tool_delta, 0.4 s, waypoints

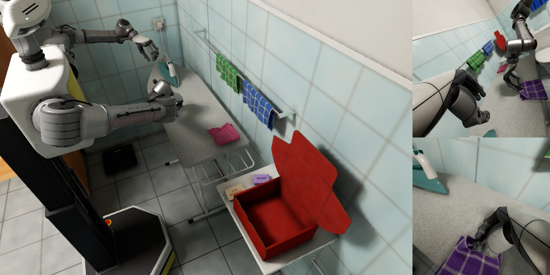R -258 942 1236, -36 91 21, 82 21 53, 7, tips 17 39 134, 25 62 135, 7 62 135, -11 62 131. L -370 736 1442, 30 94 -15, -83 34 43, 33, tips 15 -26 134, 25 -75 136, 7 -75 135, -11 -76 132. Base. Camera 999, -4 70 71, 100 6 0

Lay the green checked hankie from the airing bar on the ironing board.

R495527491493501494510t499494500i500506500m500505500r500505500 L500500500500500500501t500501500 B500500500
